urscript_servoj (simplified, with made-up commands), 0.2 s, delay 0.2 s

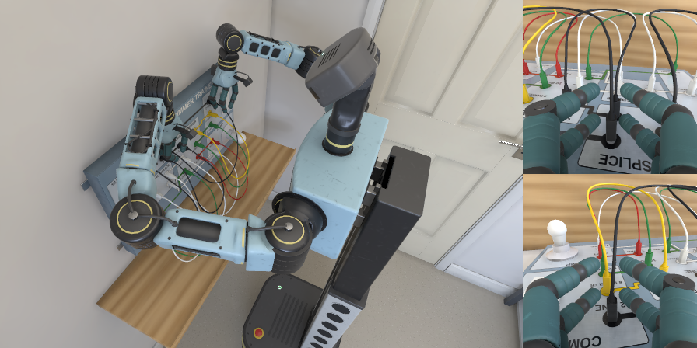R joints 89 53 -67 103 96 -103 -38, 477 -212 389, 7 14 -99, 2 99 14, 18, tips 19 -17 131, 19 17 131, -19 18 131, -19 -18 131. L joints 92 26 -71 92 92 -101 -23, 486 51 390, 6 -14 -99, -1 99 -14, 19, tips 19 18 131, 19 -18 131, -19 -18 131, -19 18 131. Torso joints 797. Base. Camera 2 545 1016, 26 -62 -74, -90 -43 5
right: servoj([1.5580, 0.9274, -1.1734, 1.7898, 1.6839, -1.7964, -0.6625])
right: rq_move(213)
right: set_thumb([0.019, -0.017, 0.131])
right: set_index([0.019, 0.017, 0.131])
right: set_middle([-0.019, 0.018, 0.131])
right: set_ring([-0.019, -0.018, 0.131])
left: servoj([1.6095, 0.4529, -1.2383, 1.5981, 1.6115, -1.7656, -0.4013])
left: rq_move(212)
left: set_thumb([0.019, 0.018, 0.131])
left: set_index([0.019, -0.018, 0.131])
left: set_middle([-0.019, -0.018, 0.131])
left: set_ring([-0.019, 0.018, 0.131])
set_torso([0.797])
set_base([0.000, 0.000, 0.0000])

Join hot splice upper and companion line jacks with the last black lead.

right: servoj([1.5579, 0.9270, -1.1736, 1.7889, 1.6834, -1.7962, -0.6630])
right: set_thumb([0.019, -0.017, 0.132])
left: servoj([1.6007, 0.4728, -1.2305, 1.6587, 1.6206, -1.7684, -0.3602])
left: rq_move(211)
left: set_middle([-0.019, -0.019, 0.131])
left: set_ring([-0.019, 0.018, 0.132])
